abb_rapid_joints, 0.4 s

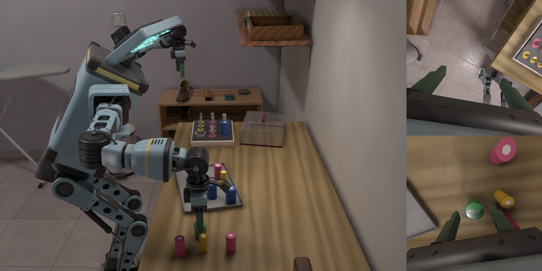R joints 115 108 -89 91 92 -85 -4, 286 -697 68, 0 0 -100, -22 -97 0, 60. L joints 137 66 -79 113 -74 110 -130, 437 345 245, 1 0 -100, 0 -100 0, 110. Torso joints 340. Base. Camera 78 -1683 828, 20 88 -42, 97 -24 -3
T_ROB_R: MoveAbsJ [115.4,107.9,-88.7,90.7,91.9,-85.1,-4.4], vmax, fine, tool0;
T_ROB_R: g_MoveTo 60.3;
T_ROB_L: MoveAbsJ [137.0,66.5,-79.2,112.8,-74.2,109.6,-130.3], vmax, fine, tool0;
T_ROB_L: g_MoveTo 110.0;
Set_torso [339.5];
Set_base [0.0,0.0,0.0];

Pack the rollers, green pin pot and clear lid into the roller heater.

T_ROB_R: MoveAbsJ [114.2,107.5,-91.4,90.4,92.2,-81.3,-4.4], vmax, fine, tool0;
